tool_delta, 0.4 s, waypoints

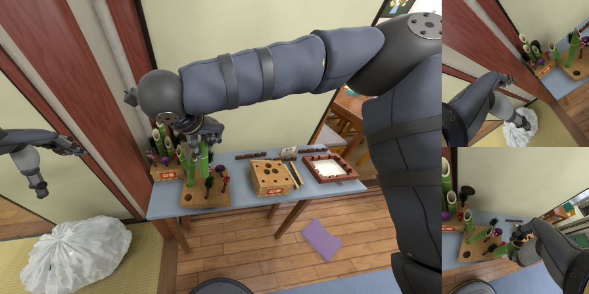R -48 285 305, 0 100 0, 43 0 90, 20, tips 15 27 124, 24 61 126, 6 62 126, -10 42 56, -22 41 51. L -359 269 217, 0 100 0, 5 0 -100, 96, tips 15 12 123, 21 -106 124, 4 -106 125, -13 -107 122, -28 -104 102. Camera 601, 1 67 74, 100 -1 0

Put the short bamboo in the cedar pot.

R448532501500500437485t503519494i498490497m500491497r500501500l500500500 L499499501500500500500
